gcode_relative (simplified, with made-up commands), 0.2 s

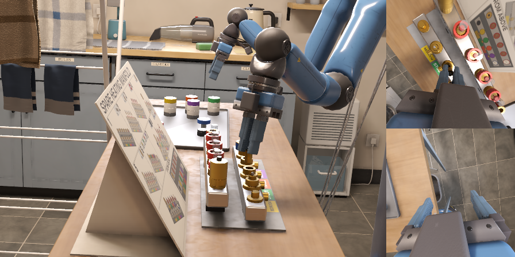R 518 -322 953, 34 0 -94, 0 -100 0, 94. L 462 656 970, 17 21 -96, 77 -64 0, 14. Base. Camera 581 1864 1338, 0 -96 -27, -100 -1 5

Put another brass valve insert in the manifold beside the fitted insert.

T2 G91 G1 X-2.2 Y5.7 Z-2.7 A0.0 B0.0 C0.0 S0.3
